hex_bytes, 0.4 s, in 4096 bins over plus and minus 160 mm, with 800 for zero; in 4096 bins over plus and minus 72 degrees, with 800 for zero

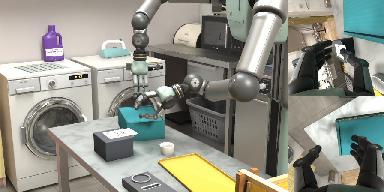R -30 437 1778, -5 100 2, 17 3 -99, 80, tips 0 -50 145, 23 48 147, 0 48 147, -23 48 147. L -18 447 1510, -89 43 -15, 44 89 -8, 21, tips 0 20 145, 23 -19 146, 0 -18 146, -23 -19 147. Base. Camera 584, 0 25 97, 100 1 0

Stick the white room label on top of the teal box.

7577877F58558207C95DC8008008008008008008008008008008008006F19678308446A36BAD45800800800800800800800800800800800800800800800
